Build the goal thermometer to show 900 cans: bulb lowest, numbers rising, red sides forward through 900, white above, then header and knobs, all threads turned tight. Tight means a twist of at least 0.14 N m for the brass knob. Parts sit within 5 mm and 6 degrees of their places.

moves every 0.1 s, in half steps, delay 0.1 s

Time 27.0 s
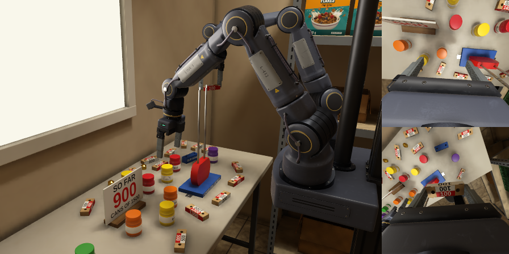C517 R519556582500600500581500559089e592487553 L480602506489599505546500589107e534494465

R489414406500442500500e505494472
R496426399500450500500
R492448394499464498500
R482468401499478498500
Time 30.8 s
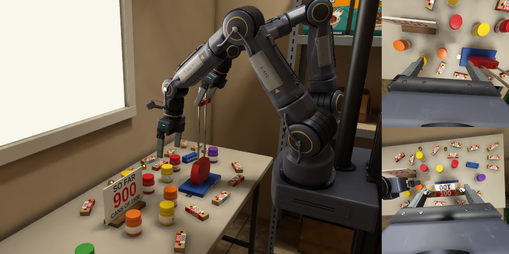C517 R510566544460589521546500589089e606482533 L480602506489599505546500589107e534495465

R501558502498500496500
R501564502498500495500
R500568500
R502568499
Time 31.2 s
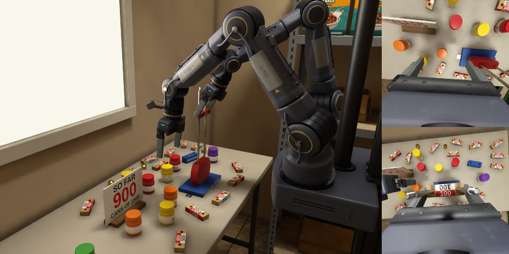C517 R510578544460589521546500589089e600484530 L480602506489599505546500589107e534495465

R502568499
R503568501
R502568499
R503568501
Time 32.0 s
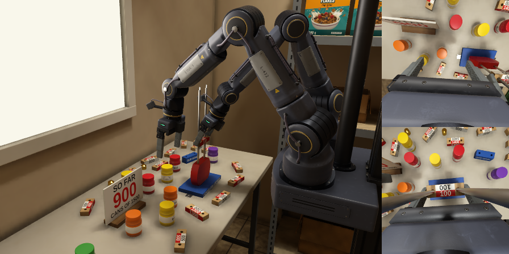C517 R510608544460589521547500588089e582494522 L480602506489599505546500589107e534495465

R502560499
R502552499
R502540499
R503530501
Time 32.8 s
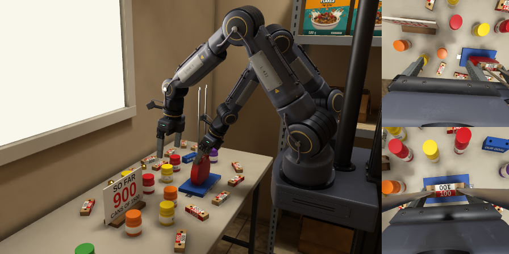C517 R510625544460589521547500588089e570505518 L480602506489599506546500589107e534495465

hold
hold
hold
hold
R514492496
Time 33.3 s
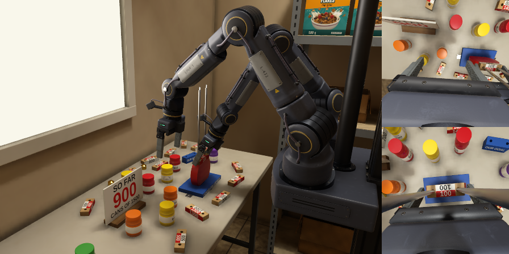C517 R510626544460589521547500589107e570505518 L480602506489599505546500589107e534495465

R526482490
R545468484
R562460481502498499500 L504498500
R570456484499486494500 L514502502
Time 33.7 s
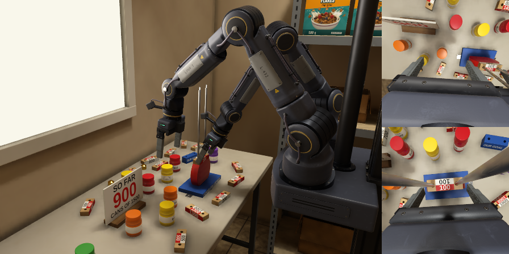C517 R515622542460589521546501589107e575502516 L480602506489599505546500589107e534495465

R570458490493470485500 L528508505
R564468500491452475500 L550516508
R557474505492438468500 L571524512499502498500
R552474514495432465500 L593536513498508495500
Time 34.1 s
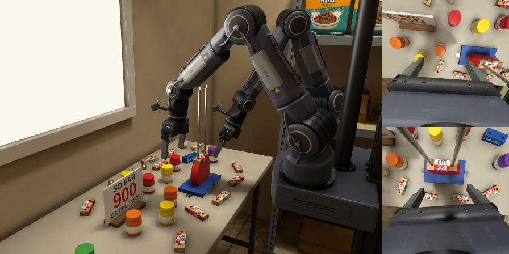C517 R529614539466593510527500596107e586490530 L486604507489599506546500589107e536493466

R551476521499432463500 L608546515495512494500
R549478526505430463500 L618556515494514492500
R550478532509428465500 L620564514493514490500
R545478537508426479500 L609572512495512489500
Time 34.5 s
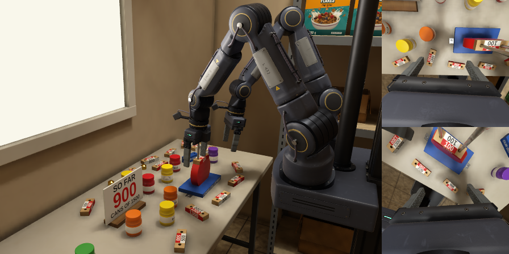C517 R540609543490599498477499597107e592489558 L507614510494600503553501585107e540493472

R538478540503424492500 L597580511496512491500
R528476542501424497500 L574578508
R515476537500430500500 L546570505499504498500
R496482520500452500500 L523554503
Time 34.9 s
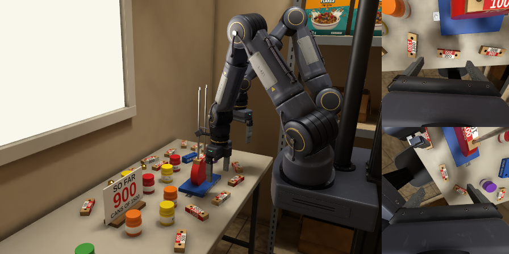C517 R548604552500600500430500571107e599489567 L527631513500600500559500580107e540499487

R479490503500474500500 L511538500
R482496495 L502518499
R493500494 L501506497
hold
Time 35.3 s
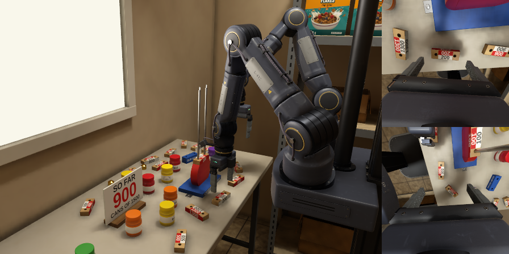C517 R545602554500600500415500552107e600489570 L530639513500600500560500580107e538505494

hold
R502498499 L500514500
L500530500
L502546499
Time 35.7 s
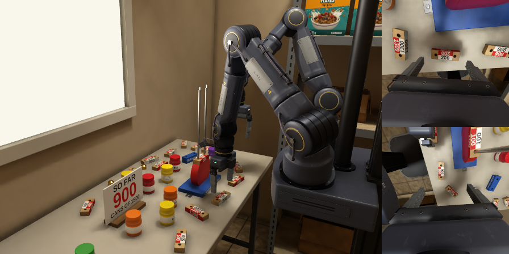C517 R545602554500600500415500552107e599489570 L530641513500600500560500580107e538506495

L502552499
L502548499
L502536499
L501518497
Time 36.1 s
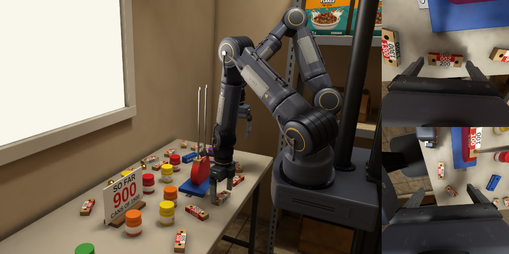C517 R545602554500600500415500552107e600489570 L530651513500600500560500580107e535515502

hold
hold
L502498499500500500477
hold
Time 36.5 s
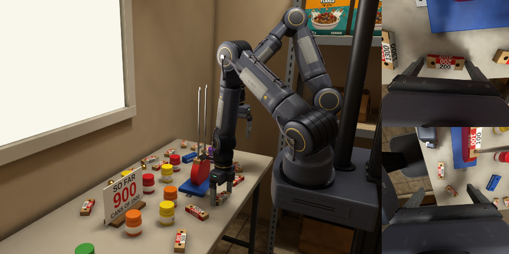C517 R545602554500600500415500552107e600489570 L530653513500600500560500580107e534517503

hold
hold
hold
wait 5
R499502507 L500490500
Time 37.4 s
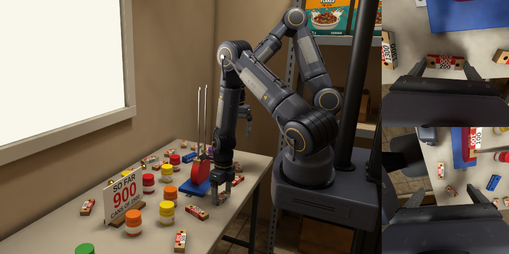C517 R545602554500600500415500552107e600489570 L530653513500600500560500580089e535517503

R493504519 L500478500
R483508536500502500500 L502458499
R476514555500508500500 L502438499500502500500
R466520577501528502500 L503414501500512500500
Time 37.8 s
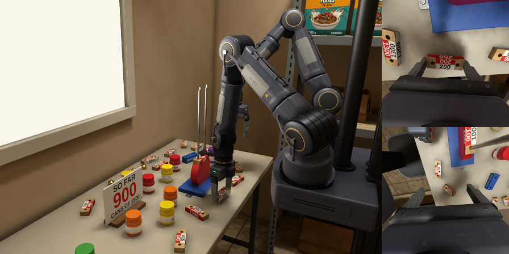C517 R542604560500600500415500553107e598490572 L530647513500600500560500580089e536513501

R459524593501548502500 L503400503500526500500
R454526602500564500500 L504398505500546500500
R452528607500574500500 L503406503500562500500
R451528610502576499500 L502412505500572500500
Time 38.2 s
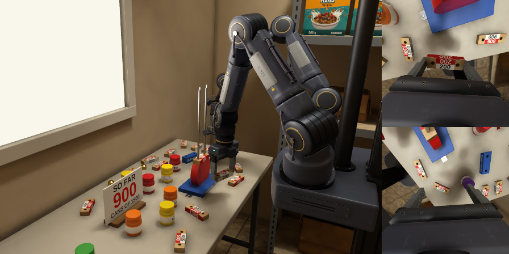C517 R533609580500600499441501581107e592496577 L531627514500600500578500563089e541498486

R451528610503576501500 L502414505500574500500
R451530610501578502500 L505414506500574500500
R451532610501576502500 L508416507500574500500
R453534609500574500500 L506416508499574498500
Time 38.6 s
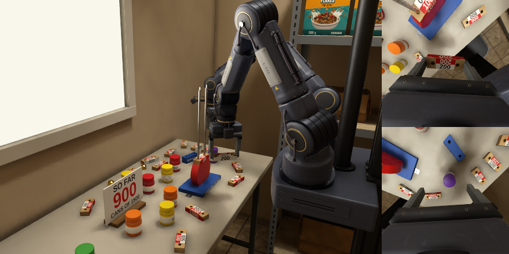C517 R523616604500600500494500600107e582506582 L531608516500600500599500513089e543490469

R455532604500564500500 L506418508497572499500
R458532591501542502500 L507418510500572500500
R466530577503520501500 L508418512500574500500
R477524552503506501500 L509420511500574500500
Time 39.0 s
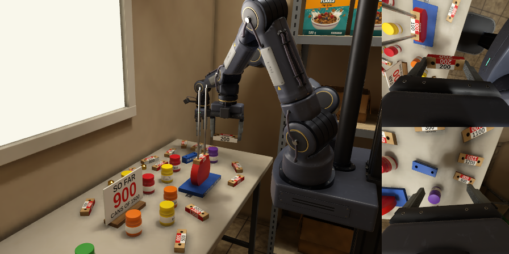C517 R513623625500600499533501594107e572523589 L532591518500600500592500461089e545487456

R484520533 L510416513500576500500
R493512514 L510416513500574500500
L508418514500574500500
R499498498 L510418517500576500500
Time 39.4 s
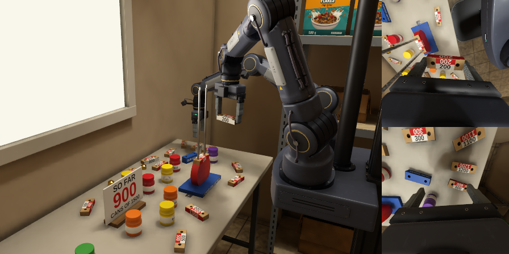C517 R510627631500600500534500594107e569533592 L534573521500600500558500419089e548485450

L511420519500574500500
L513422525500572500500
L517426528500572500500
L519426533500574500500
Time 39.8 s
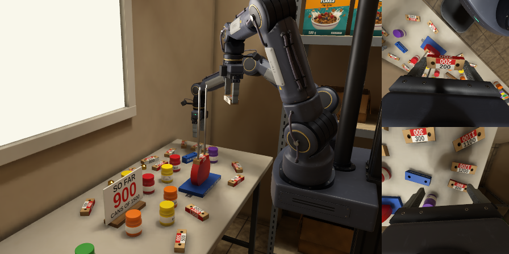C517 R510627631500600500534500594107e569533592 L536557526500600500508500400089e548485449

L523426540500572500500
L528432553500560500500
L536436565500546500500
L536454565500526500500
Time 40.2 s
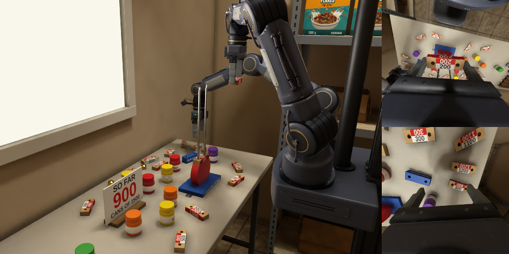C517 R510627631500600500534500594107e569533592 L541541536500600500460500408089e546486456

L532472556
L523488540
L514496522
L506498508
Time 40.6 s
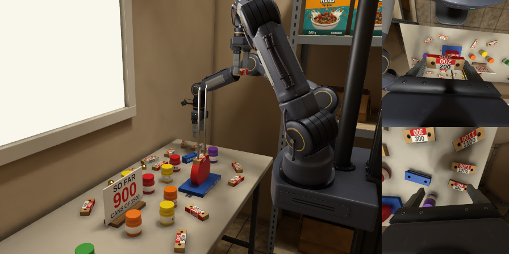C517 R510627631500600500534500594107e569533592 L547536547500600499454499411089e545489469

L503498501
hold
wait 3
L500500496
hold
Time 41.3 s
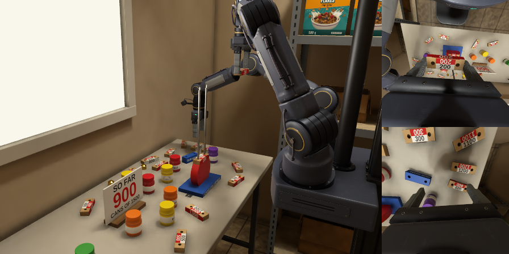C517 R510627631500600500534500594107e569533592 L548536548500600500454500411089e545489470

hold
hold
B503502500
B513508500
B526517500
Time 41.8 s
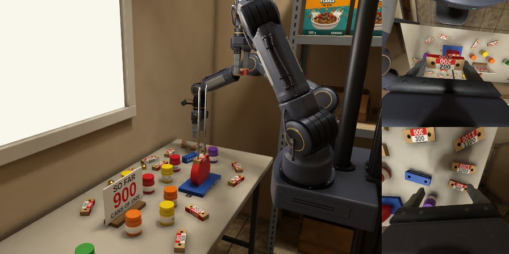C517 R510627631500600500534500594107e568533592 L547536548500600499454499411089e545489470

B537525500
L493500494501500497500 B544530501
B545531501
B543529500
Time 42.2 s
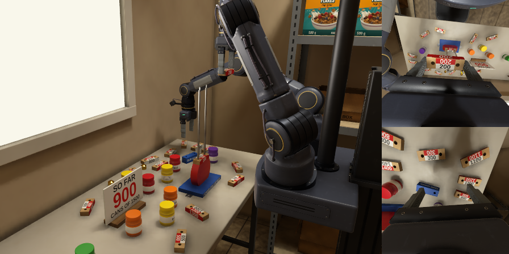C517 R492627629500600500534500594107e551534590 L529536546500600500454500411089e528489468

B535523500
B526517500
B512508500
L506498499
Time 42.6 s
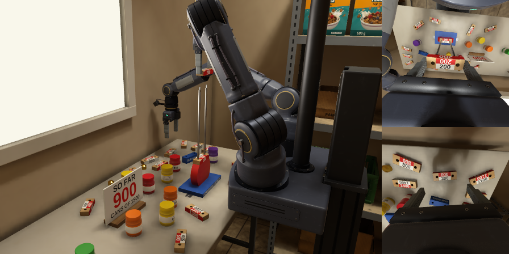C517 R474627627500600500534500594107e533533588 L511536543501600500454500411089e510489466

hold
hold
hold
hold
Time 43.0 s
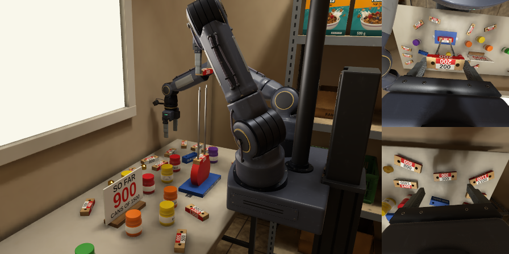C517 R474627627500600500534500594107e532533588 L511536544500600500454500411089e509489466

hold
hold
R501510497 L503516497
R501526497 L502534499
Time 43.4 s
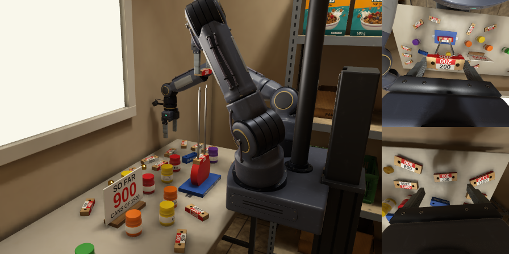C517 R473627627500600500534500594107e532533588 L511536544501600500454500411089e509489466

R502542499 L500544500
R502548499 L502542499
R504544498 L503538497
R504530498 L501532497
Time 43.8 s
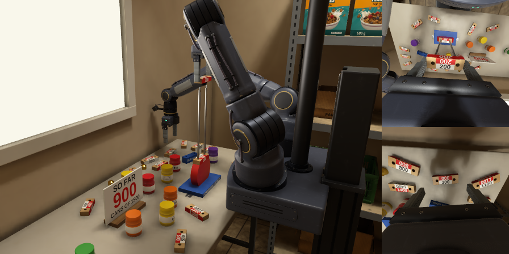C517 R473635627500600500534500594107e531538589 L511545544501600500454500411089e508490466

R502514499 L501524497
L501518497
L503512497
L501508497
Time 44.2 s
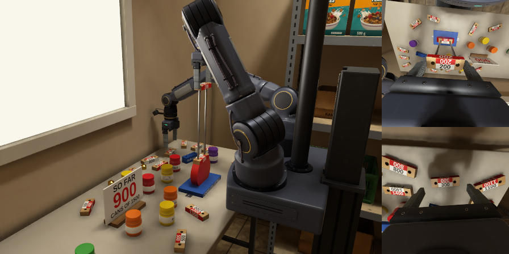C517 R474640627500600500534500594107e530541589 L511550544501600500454500411089e507490465

L501504497
hold
hold
hold
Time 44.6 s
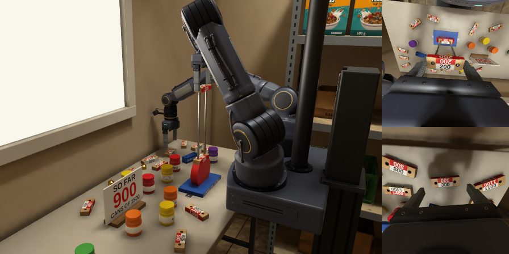C517 R474639627500600500534500594107e530541589 L511552544501600500454500411089e506490466

R501512497500502500500 L501506497502502504500
R501530497 L501516497504502509500
R501546497 L501520497511500519500
R502552499 L499522498516500530500
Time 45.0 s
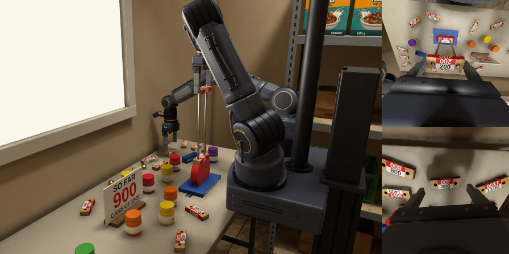C517 R474644627500600500535500594107e530543590 L511554544496600502453500412089e507490465

R502544499 L499522498517500534500
R501534497500500500477 L499524498517500534500
R499516498 L499522498519500533500
L497522499519500533500
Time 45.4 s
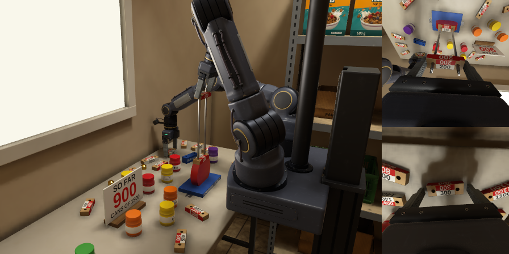C517 R474653627500600500535500594107e528551590 L511559544472595514454500411089e512486461

L499522498517500534500
L499522498517502532500
L499524498516502530500
L499528498514500527500
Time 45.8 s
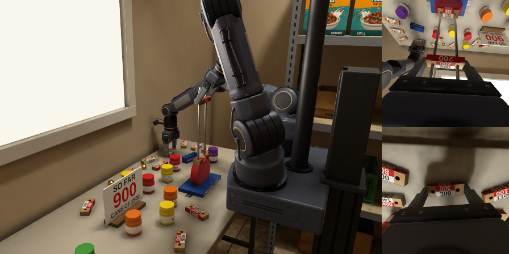C517 R474653627500600500535500594089e528552590 L510564544450583526453500412089e518484460

L499536498505500511500
L501546497498500496500
L501556497497500493500
L501564497
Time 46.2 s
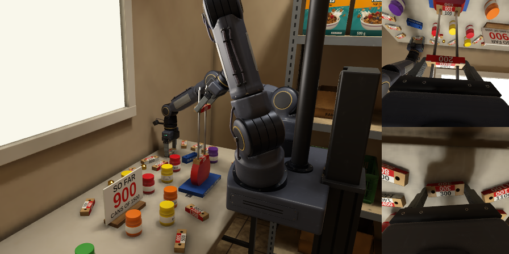C517 R474653627500600500535500594089e528552590 L510573544445579529453500412089e520484464

L501566497
L501566497
L501566497
L501568497
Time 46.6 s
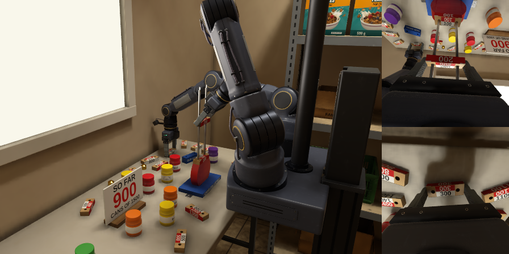C517 R474653627500600500535500594089e528552590 L510587544446579528453500412089e519487473

L501566497
L501564497
L501566497
L501566497
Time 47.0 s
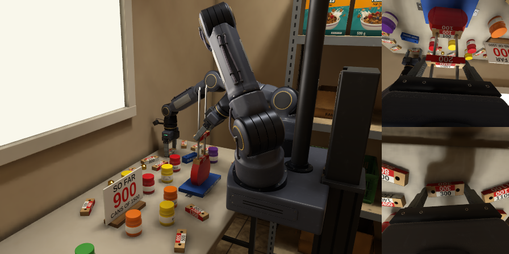C517 R474653627500600500535500594089e528551590 L510601544446579528453500412089e518492484

L501564497
L501560497
L503550497
L503540497
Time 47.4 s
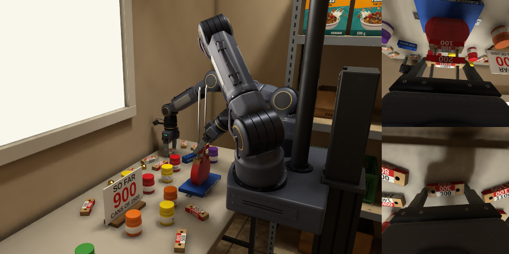C517 R474653627500600500535500594089e528551590 L510616544446579528453500411089e518501498

L501528497
L501520497501500502518
hold
hold
